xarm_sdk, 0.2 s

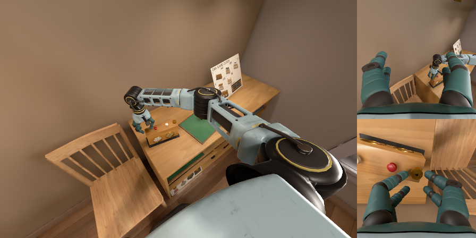R 567 -112 133, 0 0 -100, -7 100 0, 30, tips 19 -23 131, 19 23 131, -19 23 131, -19 -23 131. L 436 198 561, 79 -60 -14, -61 -79 -1, 112, tips 19 66 131, 19 -66 131, -19 -66 131, -19 66 131. Base. Head -33 48. Camera 119 -42 672, 55 -37 -75, -55 -83 0
right.set_servo_cartesian([566.9, -111.9, 133.1, 180.0, 0.1, -175.7])
right.set_gripper_position(231)
right.move_thumb(18.5, -23.4, 131.0)
right.move_index(18.6, 23.1, 130.9)
right.move_middle(-18.6, 22.7, 130.8)
right.move_ring(-18.6, -22.6, 131.1)
left.set_servo_cartesian([435.6, 198.0, 561.2, -177.4, -81.9, -40.1])
left.set_gripper_position(850)
left.move_thumb(18.6, 66.1, 131.0)
left.move_index(18.6, -66.2, 131.0)
left.move_middle(-18.6, -66.2, 131.0)
left.move_ring(-18.6, 66.2, 131.0)
base.move(0.0, 0.0, 0.0)
head.move(-33.4, 48.4)

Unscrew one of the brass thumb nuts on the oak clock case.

right.set_servo_cartesian([565.3, -120.4, 133.6, 179.8, 0.2, -204.0])
right.move_thumb(18.5, -23.5, 131.0)
right.move_index(18.6, 22.8, 130.9)
right.move_middle(-18.6, 22.3, 131.0)
right.move_ring(-18.6, -22.6, 130.8)
left.set_servo_cartesian([435.5, 197.9, 561.2, -177.2, -81.8, -40.3])
base.move(-0.1, -0.1, 0.0)
